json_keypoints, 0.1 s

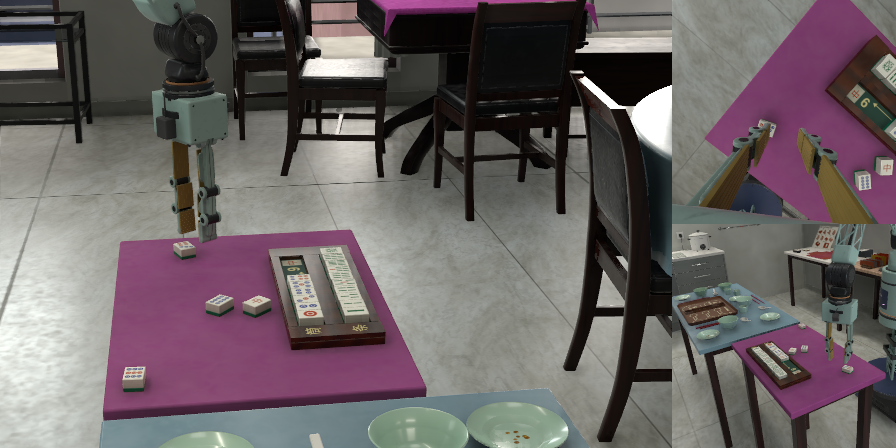R 540 635 73, 2 0 -100, 86 -51 2, 55. Base. Camera 1344 -1052 736, -29 90 -34, 95 30 0
{"arm": {"points": [537.8, 635.1, 192.6, 507.8, 653.8, 72.0, 571.7, 615.6, 73.2]}, "base": [0.0, 0.0, 0.000]}

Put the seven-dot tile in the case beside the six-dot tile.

{"arm": {"points": [510.0, 647.2, 183.9, 481.2, 670.6, 63.8, 538.8, 623.3, 63.9]}, "base": [0.0, -0.2, 0.000]}
